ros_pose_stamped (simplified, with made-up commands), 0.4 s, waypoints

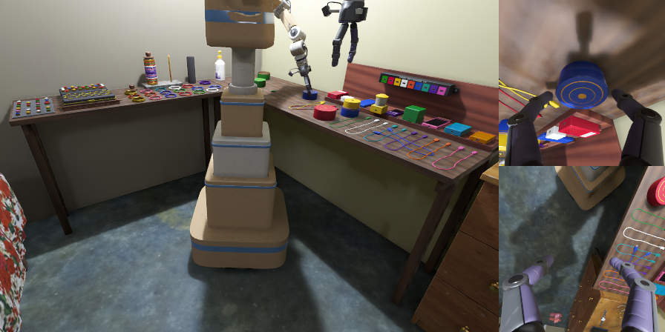R 307 -339 1033, 0 0 -100, 64 77 0, 89, tips 0 -53 146, 0 53 146. L 369 342 774, 38 -8 -92, 21 98 0, 93, tips 0 55 146, 0 -54 147. Base. Camera 37 -1197 1142, 0 87 -49, 100 1 3
right_pose: {position: {x: 0.3075, y: -0.3387, z: 1.0327}, orientation: {x: 0.342, y: 0.940, z: 0.002, w: 0.001}}
right_gripper: {position: 0.0892}
right_thumb: {thumb_x: 0.0000, thumb_y: -0.0532, thumb_z: 0.1461}
right_index: {index_x: 0.0000, index_y: 0.0527, index_z: 0.1465}
left_pose: {position: {x: 0.3688, y: 0.3417, z: 0.7739}, orientation: {x: 0.103, y: 0.975, z: -0.019, w: 0.198}}
left_gripper: {position: 0.0930}
left_thumb: {thumb_x: 0.0000, thumb_y: 0.0554, thumb_z: 0.1460}
left_index: {index_x: 0.0000, index_y: -0.0542, index_z: 0.1467}
base: {forward: 0.0000, left: 0.0000, turn_left: 0.000}

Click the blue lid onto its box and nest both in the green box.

right_pose: {position: {x: 0.3073, y: -0.3388, z: 1.0327}, orientation: {x: 0.342, y: 0.940, z: 0.002, w: 0.001}}
right_gripper: {position: 0.0893}
right_thumb: {thumb_x: 0.0000, thumb_y: -0.0533, thumb_z: 0.1461}
right_index: {index_x: 0.0000, index_y: 0.0537, index_z: 0.1470}
left_pose: {position: {x: 0.3688, y: 0.3419, z: 0.7658}, orientation: {x: 0.108, y: 0.974, z: -0.020, w: 0.197}}
left_gripper: {position: 0.0935}
left_thumb: {thumb_x: 0.0000, thumb_y: 0.0557, thumb_z: 0.1460}
left_index: {index_x: 0.0000, index_y: -0.0546, index_z: 0.1466}
base: {forward: 0.0000, left: 0.0001, turn_left: 0.001}
